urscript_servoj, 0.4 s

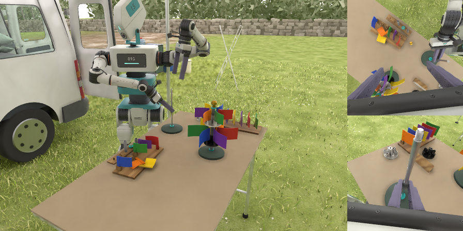R joints 80 -8 -102 86 -85 35 -21, 280 288 926, -22 68 -70, 95 32 0, 16. L joints 119 55 -87 77 -70 111 -40, 481 345 1216, 7 -19 -98, -93 -36 0, 128. Torso joints 403. Base. Camera 1844 446 1527, -92 -9 -38, -9 100 -1
servoj([1.3881, -0.1320, -1.7789, 1.5092, -1.4784, 0.6135, -0.3737]) # right
rq_move(222) # right
servoj([2.0703, 0.9668, -1.5216, 1.3430, -1.2287, 1.9309, -0.7046]) # left
rq_move(0) # left
set_torso([0.403])
set_base([0.000, 0.000, 0.0000])

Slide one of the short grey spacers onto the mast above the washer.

servoj([1.2171, -0.1584, -1.8608, 1.3659, -1.5072, 0.5430, -0.5186]) # right
rq_move(255) # right
